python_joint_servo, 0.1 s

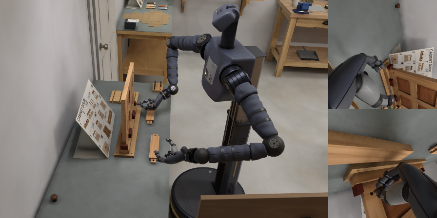R joints 51 65 -122 113 -56 -57 2, 429 -308 85, 97 -26 0, 18 68 -71, 0, tips 15 41 124, 24 56 125, 6 52 124, -10 43 56, -22 42 51. L joints -30 59 4 113 115 -26 62, 434 269 212, 33 -94 4, -65 -20 74, 67, tips 15 -6 124, 24 -88 126, 6 -88 126, -10 -40 66, -22 -39 59. Torso joints 792. Base. Camera 759 1440 1268, -22 -80 -56, -97 23 5
right.servo_j([0.886, 1.133, -2.134, 1.973, -0.978, -1.000, 0.028])
right.gripper.move(0.000)
right.move_thumb(0.015, 0.041, 0.124)
right.move_index(0.024, 0.056, 0.125)
right.move_middle(0.006, 0.052, 0.124)
right.move_ring(-0.010, 0.043, 0.056)
right.move_little(-0.022, 0.042, 0.051)
left.servo_j([-0.522, 1.032, 0.065, 1.981, 2.005, -0.459, 1.076])
left.gripper.move(0.067)
left.move_thumb(0.015, -0.006, 0.124)
left.move_index(0.024, -0.088, 0.126)
left.move_middle(0.006, -0.088, 0.126)
left.move_ring(-0.010, -0.040, 0.066)
left.move_little(-0.022, -0.039, 0.059)
torso.move(0.792)
base.move(0.000, 0.000, 0.000)

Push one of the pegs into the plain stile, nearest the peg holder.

right.servo_j([0.889, 1.134, -2.132, 1.972, -0.976, -0.995, 0.028])
right.move_thumb(0.017, 0.047, 0.122)
right.move_index(0.022, 0.048, 0.123)
right.move_middle(0.006, 0.053, 0.125)
right.move_ring(-0.010, 0.043, 0.055)
right.move_little(-0.021, 0.041, 0.052)
left.move_ring(-0.010, -0.041, 0.066)
left.move_little(-0.021, -0.039, 0.058)
